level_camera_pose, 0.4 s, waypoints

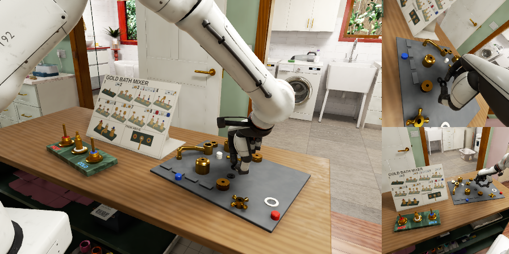R 151 396 675, 1 100 3, -12 -3 99, 7, tips 24 46 155, 25 85 157, 9 64 90, -14 60 80, -31 59 72. Base. Camera 464, 1 36 93, 100 -2 0
R538599419501600503488497599007t500500500i500500500m500500500r500500500l500500500 B500500500

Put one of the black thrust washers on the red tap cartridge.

R515594427500600502483498599000t501508497i501492496m500499500r499501500l501500500
